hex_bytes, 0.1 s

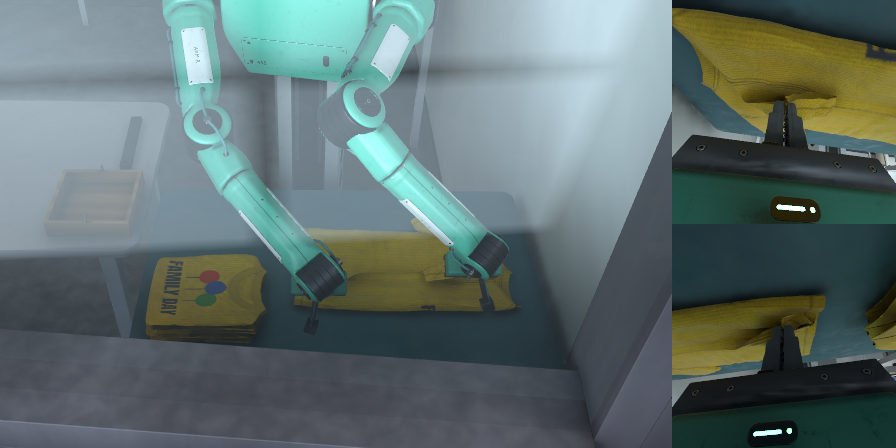R 0 1185 1042, -2 81 59, -100 0 -3, 2. L 316 1170 1083, -1 84 55, -100 0 -2, 3. Base. Camera 1230, 2 69 72, 100 -3 0

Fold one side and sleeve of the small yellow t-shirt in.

8077FF7CA8118487F7FAD80880D78B80982C7F9FD5800800800
